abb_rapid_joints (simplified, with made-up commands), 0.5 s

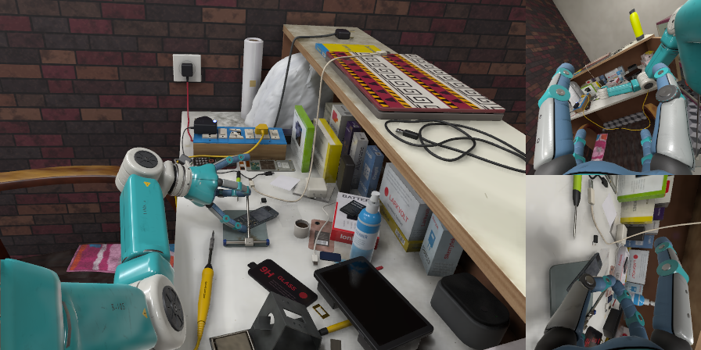R joints 37 22 -3 73 -44 -89 121, 575 -537 65, 23 -90 -36, -65 -42 64, 0, tips 0 -5 121, 75 0 122, 0 5 122, -74 0 123. L joints 37 45 -15 137 -82 46 -85, 338 62 327, 8 -99 -7, -95 -10 31, 126, tips 0 73 123, 73 0 123, 0 -73 123, -73 0 123. Torso joints 363. Camera -131 -443 528, 85 -16 -51, -14 -99 7
T_ROB_R: MoveAbsJ [36.8,21.6,-3.3,72.7,-44.4,-89.2,120.9], v10, fine, tool0;
T_ROB_R: g_MoveTo 0.0;
T_ROB_R: Set_thumb [0.0,-5.1,120.9];
T_ROB_R: Set_index [75.0,0.0,122.3];
T_ROB_R: Set_middle [0.0,5.3,122.3];
T_ROB_R: Set_ring [-73.7,0.0,122.6];
T_ROB_L: MoveAbsJ [37.3,45.4,-14.7,136.7,-81.9,46.0,-85.4], v10, fine, tool0;
T_ROB_L: g_MoveTo 126.1;
T_ROB_L: Set_thumb [0.0,72.7,123.1];
T_ROB_L: Set_index [72.8,0.0,123.1];
T_ROB_L: Set_middle [0.0,-72.8,123.1];
T_ROB_L: Set_ring [-72.8,0.0,123.1];
Set_torso [362.6];

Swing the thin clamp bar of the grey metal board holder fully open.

T_ROB_R: MoveAbsJ [34.9,21.2,-3.2,74.9,-46.6,-87.4,127.1], v20, fine, tool0;
T_ROB_R: Set_thumb [0.0,17.2,102.3];
T_ROB_R: Set_index [74.9,0.0,122.4];
T_ROB_R: Set_middle [0.0,-28.1,88.4];
T_ROB_R: Set_ring [-75.3,0.0,122.1];
T_ROB_L: MoveAbsJ [37.4,45.4,-14.8,136.6,-82.0,46.0,-85.4], v10, fine, tool0;
